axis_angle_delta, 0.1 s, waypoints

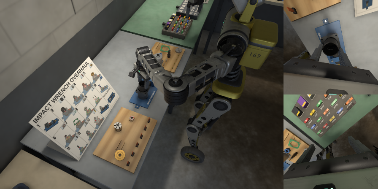R 329 -431 189, 0 0 -100, -50 -87 0, 110. L 410 289 123, 0 0 -100, 86 -50 0, 50. Base. Camera 131 927 911, 25 -56 -79, -91 -41 0

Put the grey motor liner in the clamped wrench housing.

right position: 0.0 0.0 0.0
left position: 0.0 0.0 0.0; gripper: 4.1
base: 0.0 0.0 0.0
